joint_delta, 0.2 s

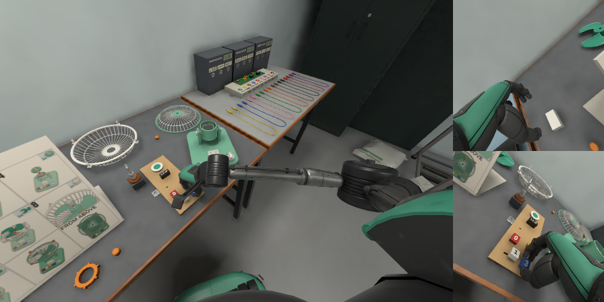R joints 49 40 -72 119 27 -67 46, 417 -17 37, 0 0 -100, 86 50 0, 19, tips 15 30 123, 23 65 125, 6 64 125, -10 40 61, -21 39 55. L joints 83 111 -90 72 111 -45 -22, 296 761 164, 0 0 -100, -92 -40 0, 62, tips 15 -8 124, 24 -86 126, 6 -85 125, -10 -40 66, -21 -40 59. Torso joints 275. Base. Camera 120 -26 529, 65 -23 -72, -30 -95 3

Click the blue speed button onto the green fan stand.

R502503502501505501497485t501513496i499493498m500493497r500500498l500500499 L500500500500500500500501t500500500i500500500m500500500r500500500l500500500
